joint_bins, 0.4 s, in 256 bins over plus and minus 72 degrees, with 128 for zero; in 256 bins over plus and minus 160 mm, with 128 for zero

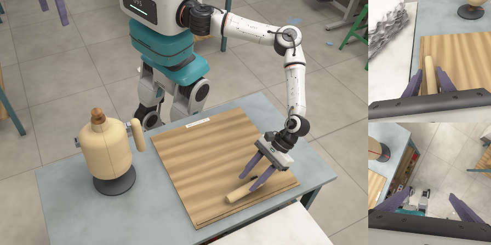R joints 143 31 -113 91 -47 97 -127, 411 -157 428, 0 0 -100, 0 -100 0, 128. L joints 90 116 -118 76 -40 49 -81, 269 681 76, 60 -16 -79, -25 -97 0, 47. Torso joints 378. Base. Camera 865 951 1078, -47 -46 -75, -70 71 0

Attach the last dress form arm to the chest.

128 128 128 128 128 128 128 255 137 122 111 122 135 122 121 94 128 128 128 128
